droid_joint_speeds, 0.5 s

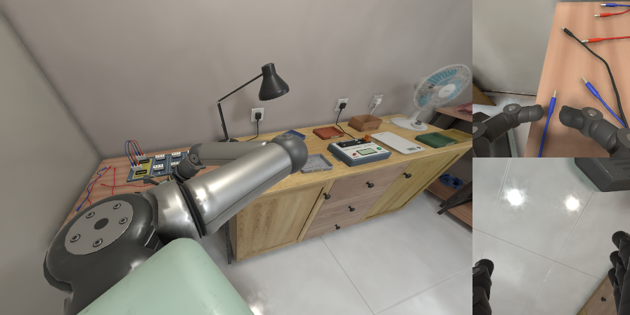R joints -9 107 -8 135 -66 0 45, 323 -412 -6, 0 0 -100, 0 100 0, 126, tips 0 -75 145, 23 74 147, 0 74 147, -23 74 147. L joints 90 -12 110 127 36 28 33, 120 543 33, -76 25 -60, 41 90 -13, 14, tips 0 17 129, 23 -103 129, 0 -15 131, -23 -103 129. Torso joints 603. Base. Head 45 38. Camera 114 59 552, 55 56 -62, 71 -71 0

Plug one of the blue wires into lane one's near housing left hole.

[0.03, 0.01, -0.01, 0.01, -0.01, 0.02, 0.00, 0.00, 0.000, 0.000, 0.000, 0.000, 0.000, 0.000, 0.000, 0.000, 0.000, 0.000, 0.000, 0.000, -0.07, 0.12, 0.12, -0.03, -0.05, -0.16, 0.02, 0.88, 0.000, 0.000, 0.000, 0.000, 0.000, 0.000, 0.000, 0.000, 0.000, 0.000, 0.000, 0.000, -0.007, 0.000, 0.000, 0.000, 0.00, 0.00]
